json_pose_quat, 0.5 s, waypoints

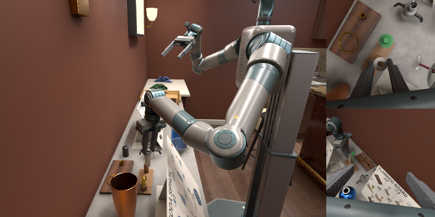R 505 -148 550, 50 65 -58, 81 -59 3, 128. L 525 314 172, 14 -11 -98, -63 -77 -1, 32. Base. Camera 320 1069 652, 17 -93 -34, -98 -19 2
{"right": {"position": [0.505, -0.148, 0.550], "rotation": [0.195, -0.790, -0.407, -0.415], "gripper": 0.128}, "left": {"position": [0.525, 0.314, 0.172], "rotation": [0.027, 0.938, -0.334, 0.084], "gripper": 0.032}, "base": [0.000, 0.000, 0.000]}

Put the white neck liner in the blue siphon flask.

{"left": {"position": [0.485, 0.269, 0.301], "rotation": [0.023, 0.942, -0.326, 0.076], "gripper": 0.022}}
